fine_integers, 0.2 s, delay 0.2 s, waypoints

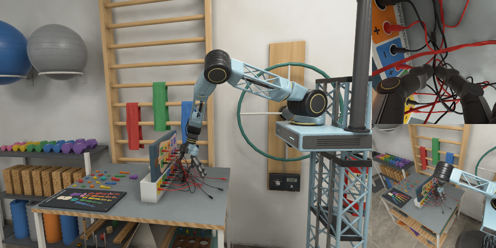R 702 -150 904, 26 5 -96, -95 21 -25, 0, tips 0 -13 177, 30 124 157, 0 9 179, -30 124 157. Camera 542 1211 1394, 10 -98 -15, -99 -10 -4
70210,-14954,90434,-18314,22454,-1914,0,0,-1275,17701,3034,12430,15728,0,910,17920,-3034,12432,15719

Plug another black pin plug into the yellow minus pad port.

69982,-15235,91463,-18310,22537,-1844,0,0,499,16914,3034,11130,16757,0,-1650,16635,-3034,11119,16753
